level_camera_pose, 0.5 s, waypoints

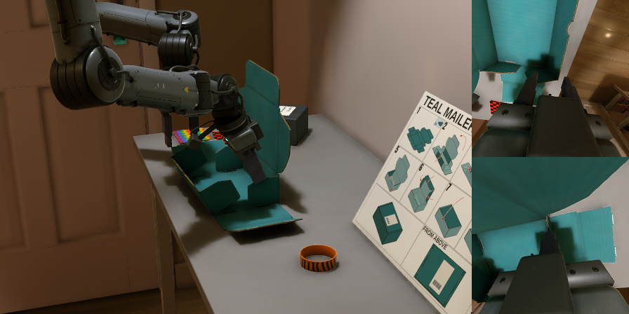R 24 628 1537, 37 92 12, 30 1 -95, 0. L -146 596 1694, -1 100 -1, -95 -1 -31, 50. Base. Camera 706, -1 36 93, 100 4 0
R506657634537592512530501405000 L464649674499600499405499469050 B500500500

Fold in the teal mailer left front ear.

R507659634537592512530500405001 L468650678500600500405500468059
